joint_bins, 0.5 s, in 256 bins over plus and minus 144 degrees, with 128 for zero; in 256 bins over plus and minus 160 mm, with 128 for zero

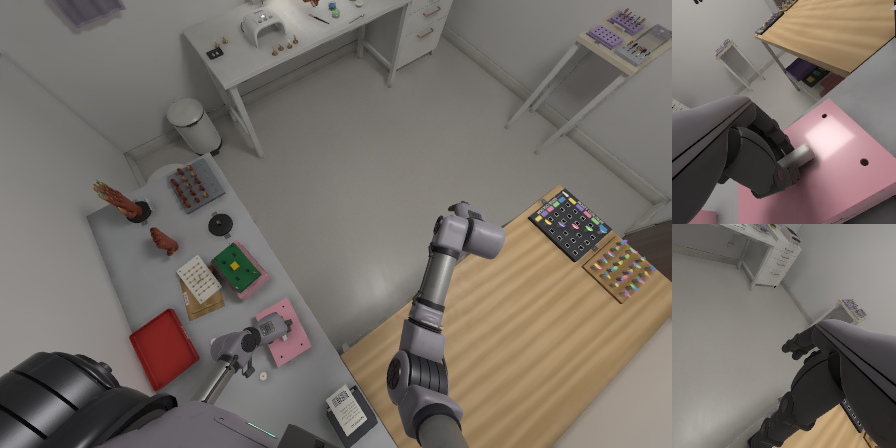R joints 20 -12 81 -12 -64 2, 597 -185 315, 0 0 -100, 100 0 0, 96, tips 15 -12 123, 26 105 124, 5 106 125, -16 106 122, -40 102 103. L joints -39 1 93 51 -32 -77, 132 188 66, 3 -3 -100, -78 62 -5, 13, tips 15 -31 124, 21 -59 126, 5 -59 125, -12 -43 56, -28 -40 51. Torso joints 745. Base. Camera 212 21 1052, 34 14 -93, 38 -93 0

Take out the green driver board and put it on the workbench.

128 128 128 128 128 128 255 128 128 128 128 128 128 128 128 128 128 128 128 128 128 128 128 128 128 128 128 128 83 128 134 129 129 120 128 128 120 128 128 131 134 128 128 131 128 128 128 128
